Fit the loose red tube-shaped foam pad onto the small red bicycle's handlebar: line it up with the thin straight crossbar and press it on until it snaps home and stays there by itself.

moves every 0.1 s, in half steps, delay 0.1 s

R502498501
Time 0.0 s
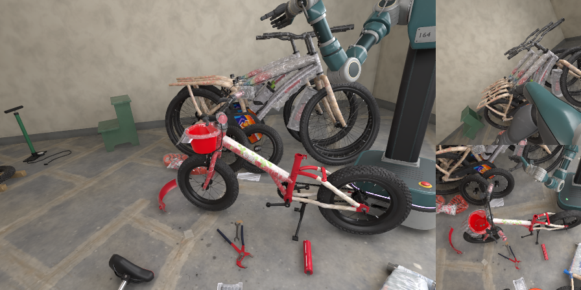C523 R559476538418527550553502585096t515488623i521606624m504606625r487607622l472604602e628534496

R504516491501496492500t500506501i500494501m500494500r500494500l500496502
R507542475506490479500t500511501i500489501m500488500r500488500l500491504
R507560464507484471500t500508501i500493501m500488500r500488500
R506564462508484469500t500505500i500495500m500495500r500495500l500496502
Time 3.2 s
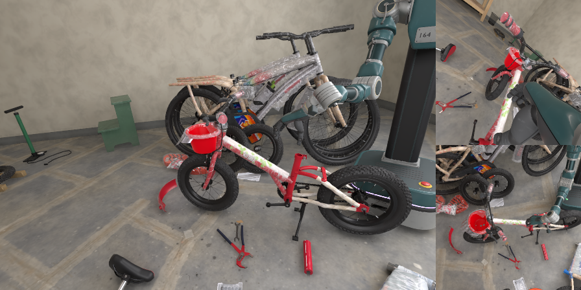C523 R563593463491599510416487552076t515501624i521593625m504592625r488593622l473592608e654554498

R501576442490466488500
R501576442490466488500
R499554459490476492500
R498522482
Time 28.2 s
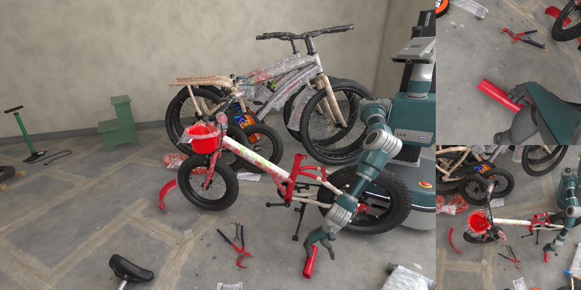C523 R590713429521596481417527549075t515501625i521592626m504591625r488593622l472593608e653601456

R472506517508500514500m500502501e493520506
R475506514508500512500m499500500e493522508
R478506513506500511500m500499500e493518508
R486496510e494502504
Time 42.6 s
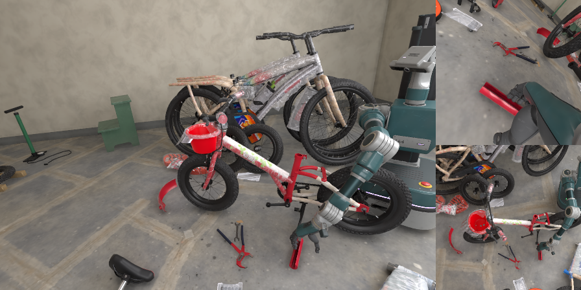C523 R580713438512599490411515544075t515501624i520592625m504592625r488593621l472594608e650603456

R507494492e497500501
R503498499501500498500e495502502
Re497500503
hold
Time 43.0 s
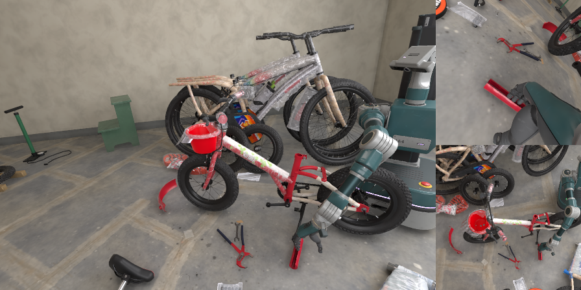C523 R581712437518598490412520543075t515501624i520592625m504592625r488593621l472594608e649601456

hold
Ri501485500m500484500r500501500
Ri501482500m500485500
Ri500485500m500485500
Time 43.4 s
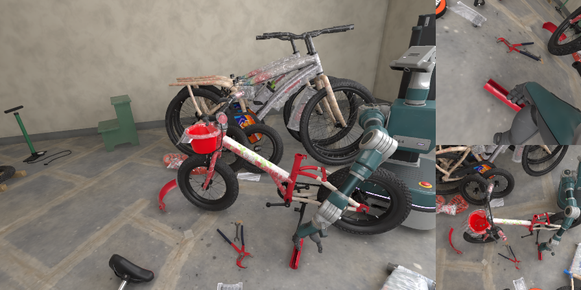C523 R581712437518598490412520543066t515501624i521583625m504583625r488593621l472594608e649601456

Rm500491500
hold
Rm500498500
hold
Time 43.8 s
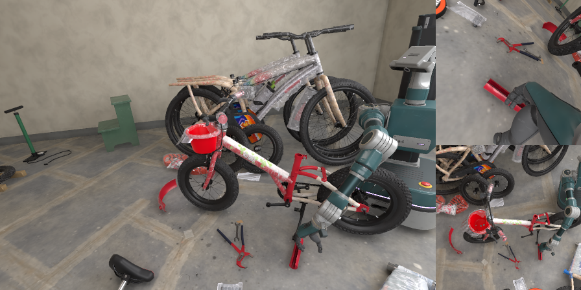C523 R581712437517598490412520543055t515501624i521573625m504571625r488594621l472594608e649601456

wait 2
R479500505502504505500
R459504512505506510500e479528511
R449510517e459528523
R448512519e455528528
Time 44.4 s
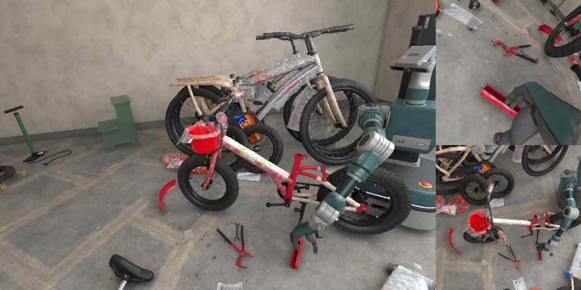C523 R576713438513599491412516546056t515501624i521573625m504571625r488594621l472594608e647604457

R468516511e468526522
R492516503
R503510497
R505506498
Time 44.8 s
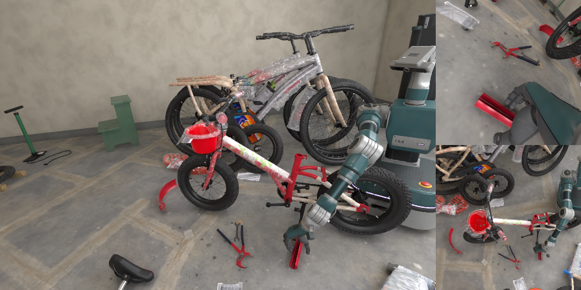C523 R570716440513599491413516546056t515501624i521573625m504571625r488594621l472594608e641609462

R510500497
R513494494
R516492491498500499500
R516496491
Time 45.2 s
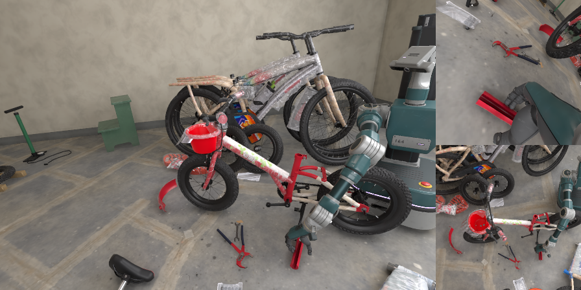C523 R572716439513599491412516546056t515501624i521573625m504571625r488594621l472594608e642609461

R516496491501500498500
R515494493501500498500
R516494491
R516496491498500499500
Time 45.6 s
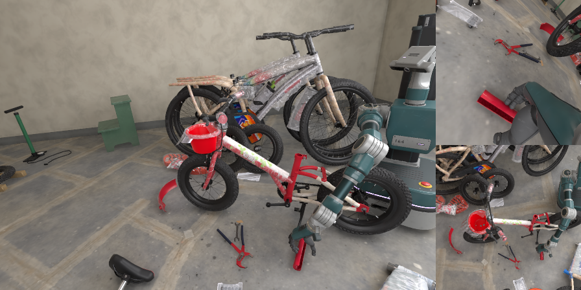C523 R576716438514599491413517546056t515501624i521573625m504571625r488594621l472594608e644607459

R516500491
R516502491499500497500
R518502492m500501501
R518502492m499502502
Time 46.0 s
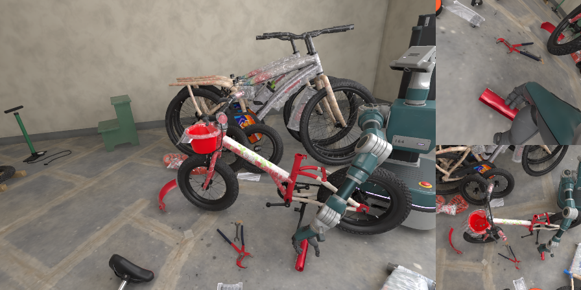C523 R579715435515598490413518546055t515501624i521573625m504571625r488594621l472594608e647606458

R518504492499500497500i501500501m499503502
R517506494
R517504494500500496500m500504500
R517502494498500495500i501502501m501505500
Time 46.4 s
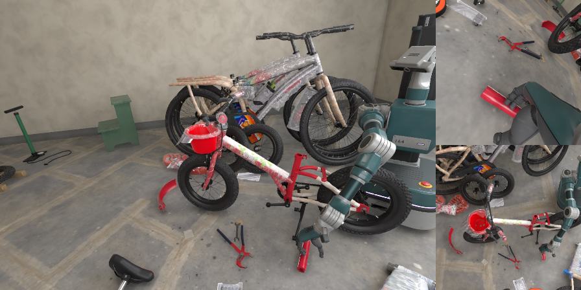C523 R582715434516598489413519546055t515501624i521571626m503571626r488594621l472594608e649605457

R518500492496500494500i500503501m501504499
R515498493497500492500i499504500m501501498
R510498495m501498498
Ri498502498m500497500
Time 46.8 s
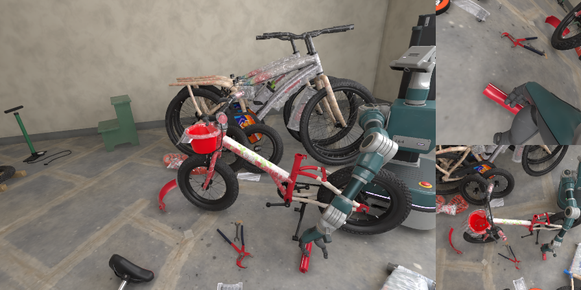C523 R586715432520597487414524545058t515501624i521574626m505574624r488594621l472594608e650604456

Ri500499499r500500501
Ri501498500m499499501
hold
R505498498499500497500
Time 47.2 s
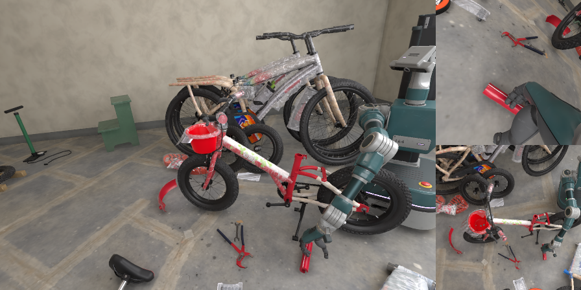C523 R586715432521597487414524545056t515501624i521573625m504572625r488594622l472594608e650604456

R510496495498500495500i500499500r500500499
R510496495496500494500r500499499
R512498496496500494500r500498499
R513498494498500495500
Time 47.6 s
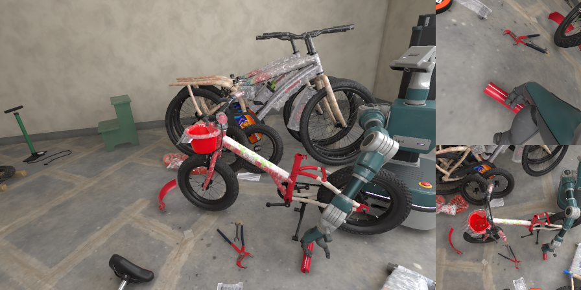C523 R588714431524596486415528545056t515501624i521573625m504572625r488594621l472594608e650603456

R513498494498500495500r500498500
R511498494496500494500r500500501
R511498494496500494500r500501502
R511498494r499503502
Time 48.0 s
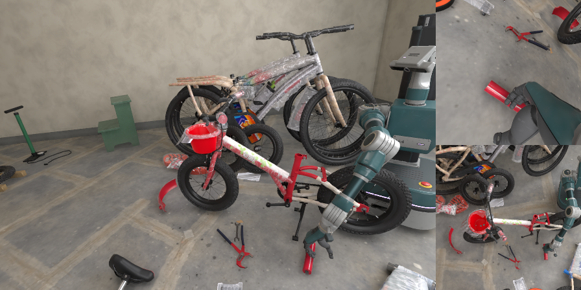C523 R591714430528595484416532544055t515501624i521572625m504572625r488592621l472594608e651603456

R510500495497500497500r499504502
R508500497r500504500
R504502500r501502499
Rr501500497
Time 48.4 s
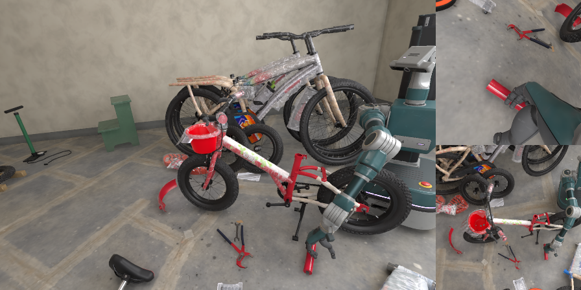C523 R592714429529594483417534544055t515501624i521572625m504572625r487596623l472594608e652602455

hold
R500498500t500511500i500509500m500510500r500486500l500492502
R500492500
R497486501r500487501
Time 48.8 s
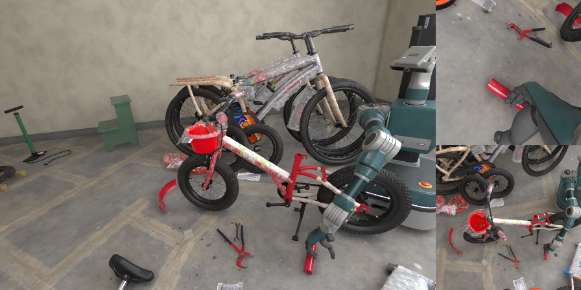C523 R592714429530594482417535544055t515507624i521577625m504577625r488588621l472589609e651602455

R486488508502500507500r500496500l500498500
R473496513502500516500l500498500
R468504518502500522500r500501500e510514497
R469512518503500525500r500501500e511522498
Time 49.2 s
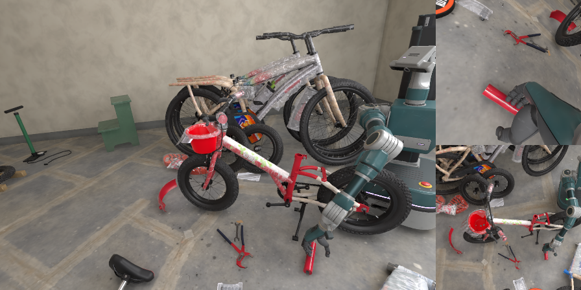C523 R588712431522596483414528544054t515512624i521581625m504581625r488581621l472584610e653601455

R475518516505502527500e521536495
R481522512505502526500
R489516506502500516500
hold
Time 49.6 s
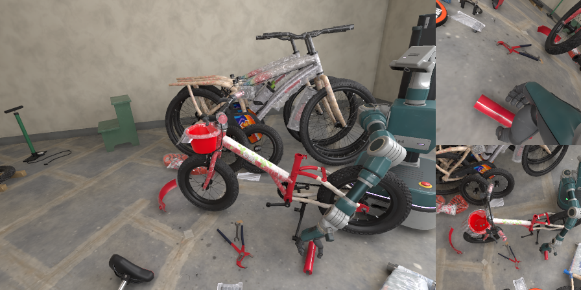C523 R582717434505599487411511545054t515512624i521581625m504582625r488582621l472584610e657608454

hold
hold
R499514502502500507500t500503500i500497500m500498500r500497500l500498500
R501528503504500512500t500509500i500492500m500492500r500492500l500493500e514540503
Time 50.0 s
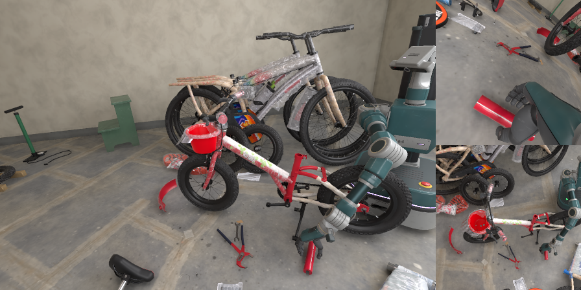C523 R582717434503599486411509545054t515512624i521581625m504581625r488582621l472584610e658610454

R506530500504500512500t500512500i500488500m500488500r500488500l500489500e507534505
R503520499504500512500t500511500i500489500m500489500r500490500l500490500e500524504
Rt500510498i500495499m500498499r500495500
R499502502t502527492i499487496m500495498r500497500l501496500
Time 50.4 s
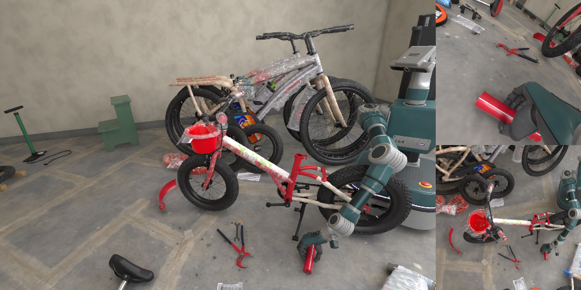C523 R582723434495599490411500545032t516523624i521570626m504570625r488570622l472572610e660616454

Rt504542481i499478492m500491496r500494498
Rt505543479i499475491m501488496r500492498
Rt504542479i499472490m501486496l500498500
Rt503539481r501493498l500498500
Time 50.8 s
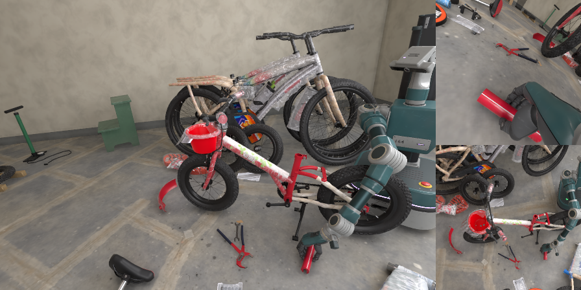C523 R582723434495599490411500545025t517530623i521570625m504569624r487568621l473569610e660617454

Rt502534485i500475492m500489497
Rt501528489i500481495m500493498r501495499
Rt499520493i500486496m500496499r500498500
Rt498512497i500491498m500498500r500499500
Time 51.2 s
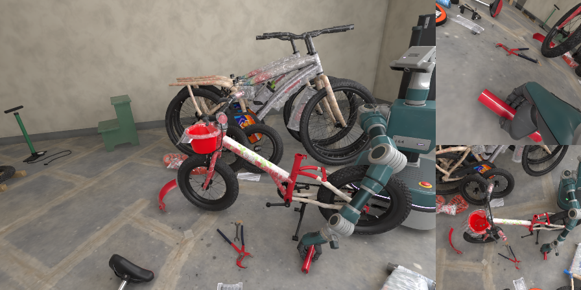C523 R582723434495599490411500545022t517531623i521568625m504567624r488566621l473567610e660617454

Rt497503499i500495499m501500500
R500496500t498501500i500497499m500501500r500499500
R500492500t498499500i500498500
R501488498t499502500i500497500e496492499
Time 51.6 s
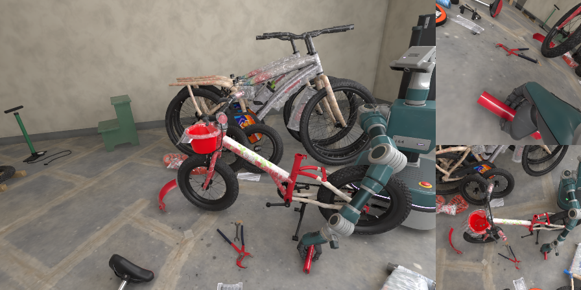C523 R582723434495599490411500545024t515528624i521567625m504568625r488567621l473567610e660616454

R501488498t500506499i500496499e494486500
R499492502m500499500e496492500
Rt501509498i500495499m500497500r500498499l500497500e497498501
hold
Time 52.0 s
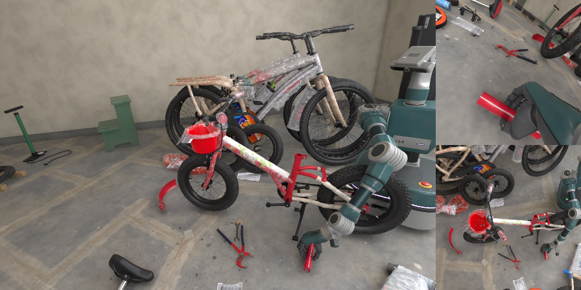C523 R582721434495599490411500545024t514528624i521567625m504568625r487567622l473567610e659614454

Ri500494499
Rt500505499i500496499m500499500r500499500
R502492501t500503500i500497500r500500501e500496500
R502482501t500502500i500498500m501500500e500486500
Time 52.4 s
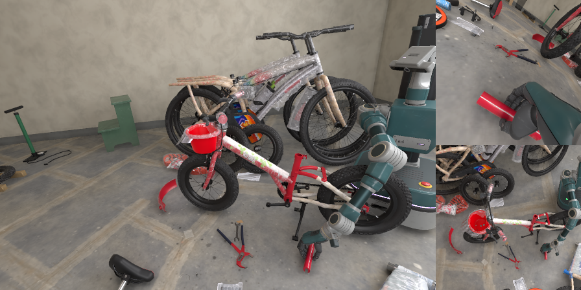C523 R582721434495599490411500545024t515528624i521566625m504567625r487566621l473565610e659614454

R501470498m500501500r500499500e499474502
R500460500t500502499i500499499e497466501
R500452500i500499500e500456500
R500448500t500501500e501452498
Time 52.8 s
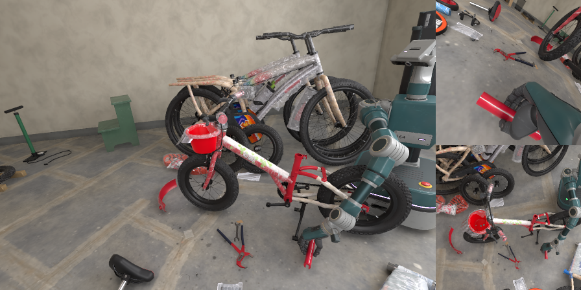C523 R582714434495599490411500545026t515526624i521567625m504567625r487566622l473565610e659608454

R500452500i500499500e501456498
R500460500e500464500
R500464500e497468501
R500464500t501502499e497468501
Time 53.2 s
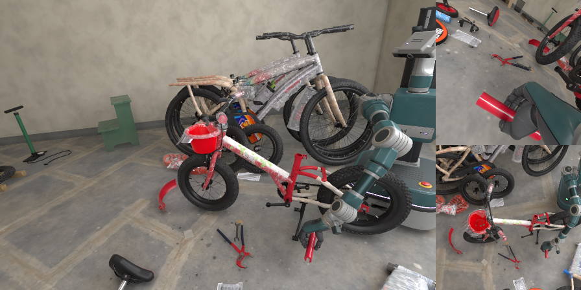C523 R582704434495599490411500545026t515526625i521567625m504568625r487566622l473565610e660598453

R500466500e497470501
R500466500e499470502
R500464500t500502500e499468502
R502462501t500504500i500498500m500499500e497466501
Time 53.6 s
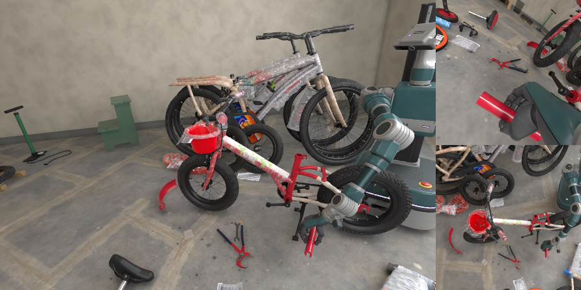C523 R582697434495599490411500545027t515525624i521567625m504568625r487566622l473565610e660591453

R502460501t500506499i500497499e497464501
R499458502t500505499e497462501
R500458500m500499500l500498500e497462501
R502460501e497464501
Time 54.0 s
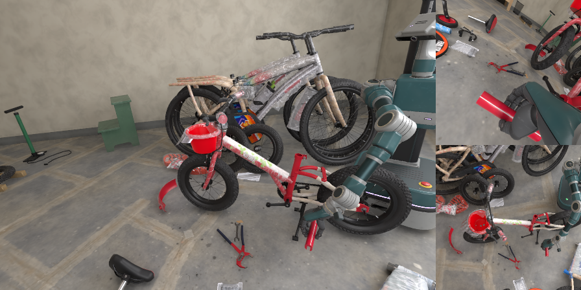C523 R582688434495599490411500545026t515526624i521567625m504567625r487566622l473564610e659582453

R500456500t500503499i500498500e499460502
R500456500e499460502
R500456500e499460502
R502460501t500503500e497462501
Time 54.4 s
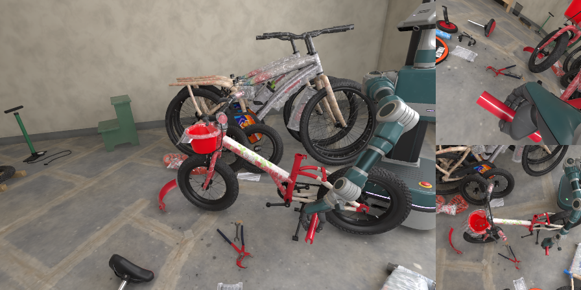C523 R582679434495599489411500545026t515526624i521567626m504567625r487566622l473563610e659573454

R502468501e497470503
R502478501t500503500e497482503
Re497494503
Ri500499500
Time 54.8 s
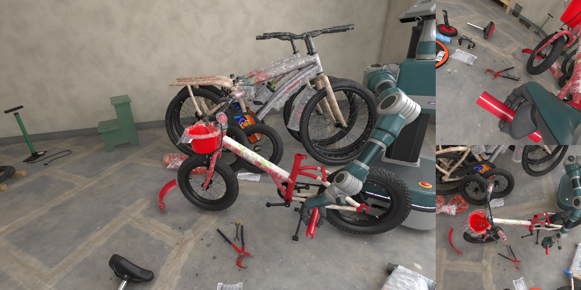C523 R582673434495599490411500545026t515525625i521567626m504567625r487566622l473563610e659566454

Rt500503499
R500496500
hold
R497492503501500503500
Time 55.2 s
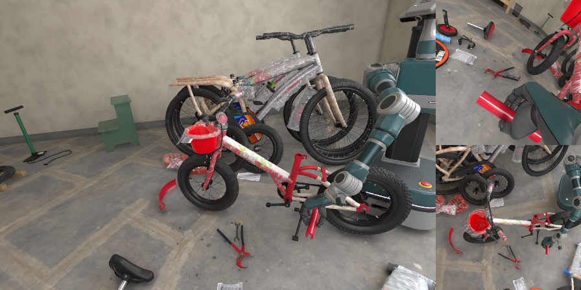C523 R582673434495599490411500545027t516525624i521567626m504567625r487566622l473563610e659566454

R473466513503494514500e501486496
R448438523506488524500e498468495
R437424530509486527500e493466495
R437422531510486530500e494466498
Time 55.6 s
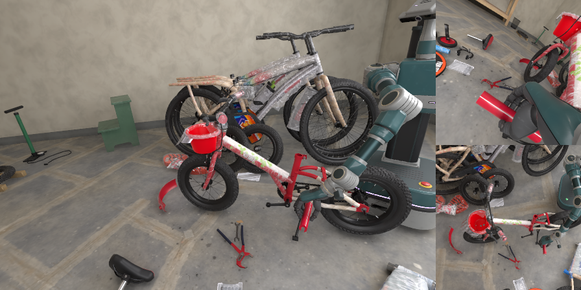C523 R572662439481598493409485538027t516525624i521567626m504567625r487566622l473563610e659560453

R439420530510484530500e496468499
R442420529508484529500e498470499
R448418529508484529500e496474499
R452416531508486529500e494474500
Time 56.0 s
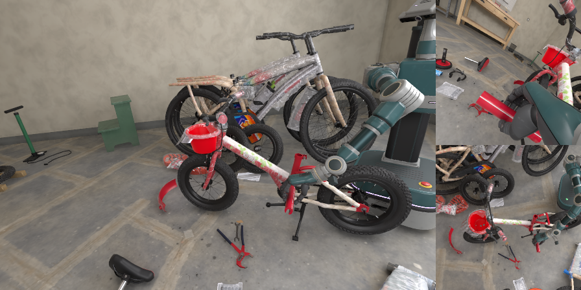C523 R559645446462592497410464526027t516525624i521567626m504567625r487566622l473563610e659553453

R456412532507490522500
R459410534504494512500
R464406533502498507500
R467402535500500504500e423366545
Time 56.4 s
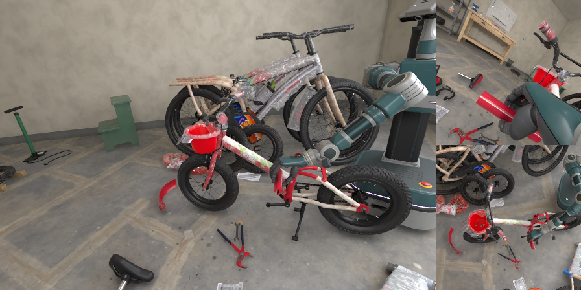C523 R549625453452588498414453520027t516525624i521567626m504567625r487566622l473563610e660546452

R474402535501500503500e413346561
R476394529499498502500e455382551
R480400535501498503500e486418537
R480402542e491422540
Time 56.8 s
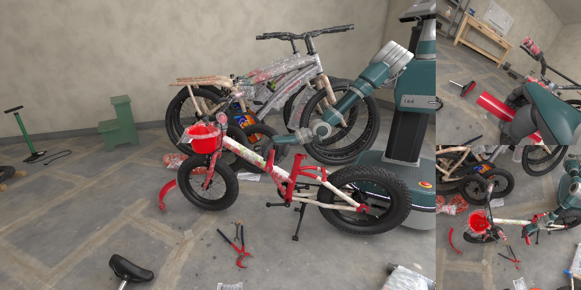C523 R544607460451587498415452520027t516525624i521567626m504567625r487566622l473563610e649523461

R478402545e492426544
R478404545501500503500e492428548
R478406547e490432554
R476408551e488434560
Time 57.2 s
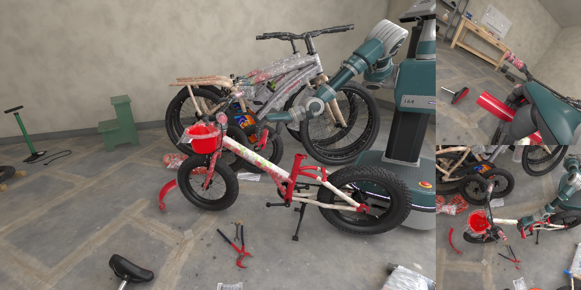C523 R539586470449586498415451519027t516525624i521567626m504567625r487566622l473563610e647506471

R472412556501500503500e485438567
R469414559e486448565
R464420561497500492500e495468541
R459422563494500483500
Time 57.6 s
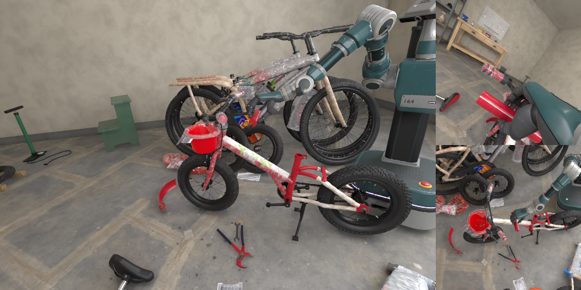C523 R533568482450586498415451519027t516525624i521567626m504567625r487566622l473563610e645492485

R454426566493500478500
R450434569492500476500e468530494
R444448573493500474500e442532518
R438462579493500474500
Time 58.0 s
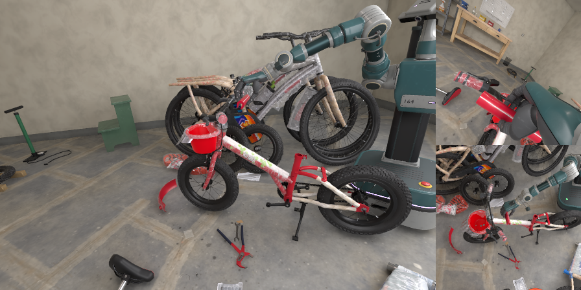C523 R522553497465594493408468521027t516525624i521567626m504567625r487566622l473563610e642494486

R433486579493500478500
R434506578494500483500
R446516563494500487500e424544570
R460514543497500492500e446538557
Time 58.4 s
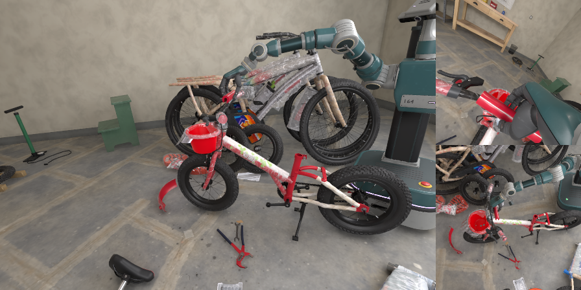C523 R508552514482598489404484522027t516525624i521567626m504567625r487566622l473563610e624502498

R480506520
R495502507500500500500
hold
hold
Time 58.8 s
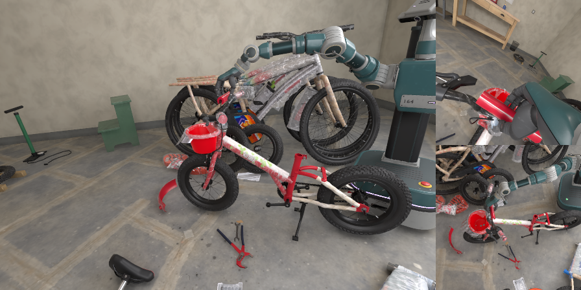C523 R504554518484598488403487522027t516525624i521567626m504567625r487566622l473563610e618507505

hold
hold
R504496501
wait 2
R504498500
hold
